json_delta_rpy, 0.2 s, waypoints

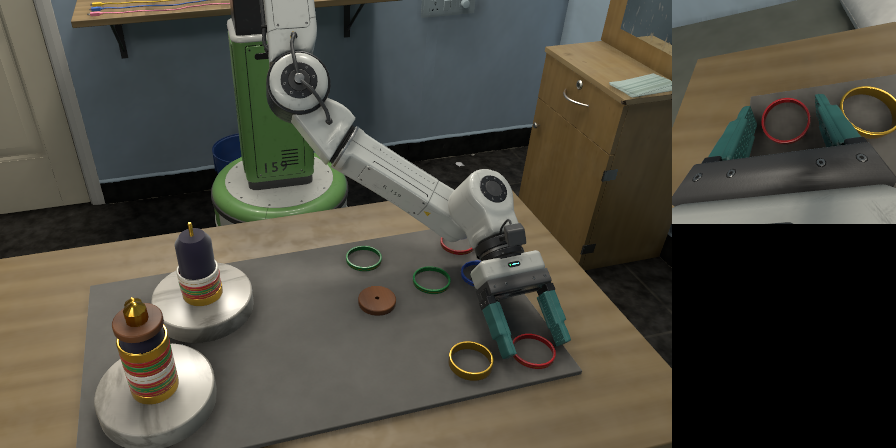R 943 231 28, 86 6 -51, 7 -100 0, 73. Base. Camera 1478 -161 669, -79 17 -58, 21 98 -1

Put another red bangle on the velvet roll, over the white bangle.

{"arm": {"position": {"x": 0.0, "y": 0.0, "z": 0.1}, "rotation": {"roll": 0.0, "pitch": 0.1, "yaw": 0.0}, "grip": 0.60}, "base": {"forward": 0.1, "left": 0.0, "turn_left": 0.0}}
